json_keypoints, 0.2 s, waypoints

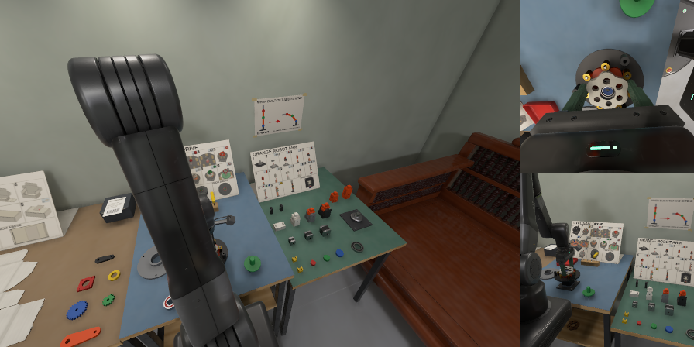R 374 0 103, 10 0 -99, -99 -1 -10, 75. Base. Camera -87 -29 740, 77 -27 -58, -33 -94 0
{"arm": {"points": [362.1, 0.0, 222.5, 421.5, 0.2, 108.0, 327.4, -0.3, 98.3]}, "base": [0.0, 0.0, 0.000]}

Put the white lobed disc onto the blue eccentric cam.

{"arm": {"points": [364.7, -0.3, 221.4, 416.9, 0.0, 105.4, 332.6, -0.4, 98.3]}, "base": [0.0, -0.1, 0.000]}
